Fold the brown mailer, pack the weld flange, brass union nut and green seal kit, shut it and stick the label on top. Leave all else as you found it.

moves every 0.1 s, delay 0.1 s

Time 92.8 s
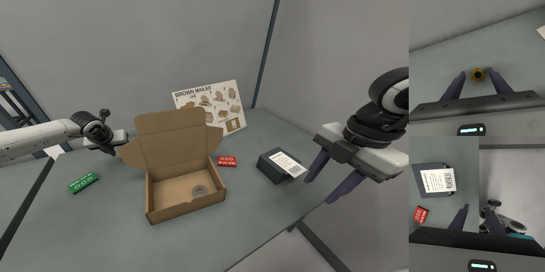C537 R574583304500600500527500404050e631542262 L404609371488587549597500524071e390536268

L501518499
L500508500500500500460
L501502500500500500460
L501502500500500500460
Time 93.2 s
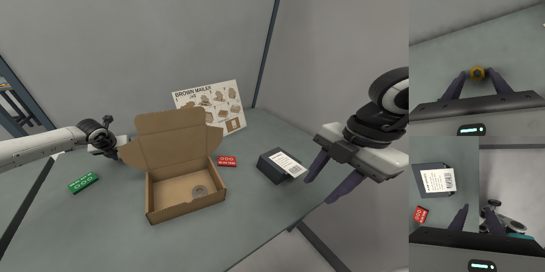C537 R574583304500600500527500404050e631542262 L404616371487587548597500526071e391539269

hold
L500500500500500500460
L500500500500500500490
L500500500500500500490
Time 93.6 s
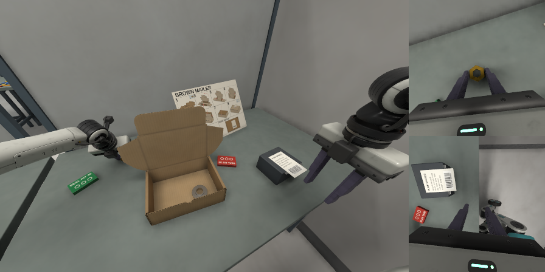C537 R574583304500600500527500404050e631542262 L404616371487587548597500526051e391539269

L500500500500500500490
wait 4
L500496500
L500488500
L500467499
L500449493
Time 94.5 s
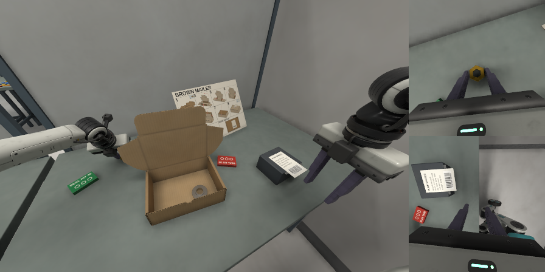C537 R575583304500600500527500404050e631542262 L404613371487587548597500526050e391538269

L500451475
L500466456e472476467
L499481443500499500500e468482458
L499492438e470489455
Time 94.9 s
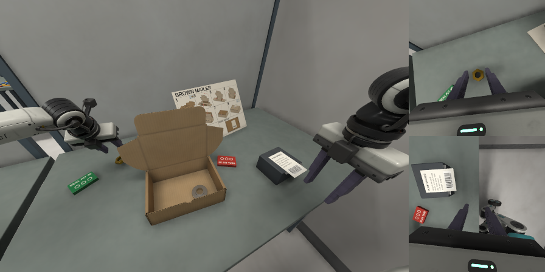C537 R574584304500600500527500404050e631542262 L404594358486586549597500526045e383528260

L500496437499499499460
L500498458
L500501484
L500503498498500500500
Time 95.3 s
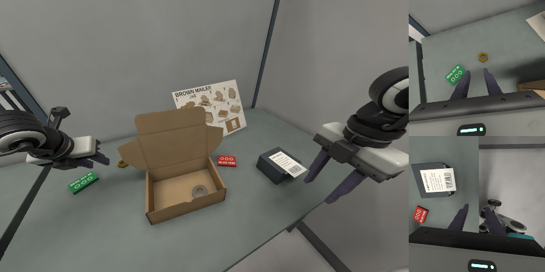C536 R575583304500600500527500404050e631542263 L404592337486586549596500527040e372525242

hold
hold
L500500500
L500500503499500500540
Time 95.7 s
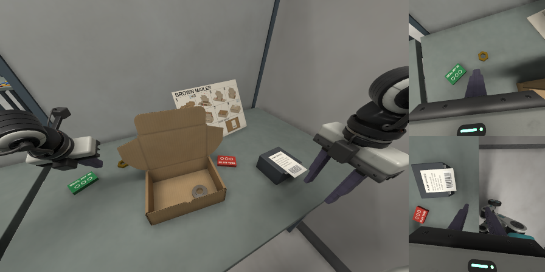C537 R574583304500600500527500404050e631542262 L404592337486587548596500527000e372525242

L501502513497499499540
L502505525493499498540
L502509536490498497540
L502513541489498496540
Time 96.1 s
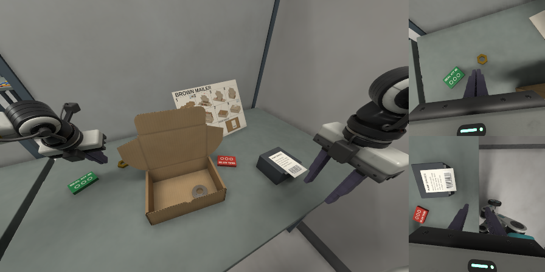C537 R574583304500600500527500404050e631542262 L404593343487589543596500528002e375525249

L503521539490498497540
L502529531492498498528
L501531517496499499500
L500528505
